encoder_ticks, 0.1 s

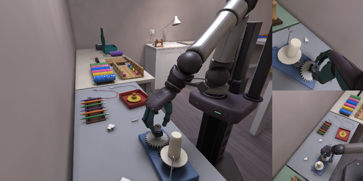R joints -38 16 -31 109 -15 25 37, 543 57 90, -1 1 -100, 96 -26 -1, 32, tips 15 23 124, 24 71 125, 6 70 125, -10 41 63, -22 40 57. Torso joints 531. Camera 858 360 435, -53 -73 -43, -81 59 -1
1617,2225,1692,3285,1874,2337,2472,32,15,23,124,24,71,125,6,70,125,-10,41,63,-22,40,57,531

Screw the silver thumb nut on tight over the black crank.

1866,2196,1911,3298,2094,2278,2040,32,15,22,124,24,71,125,6,70,125,-10,41,64,-22,40,58,531
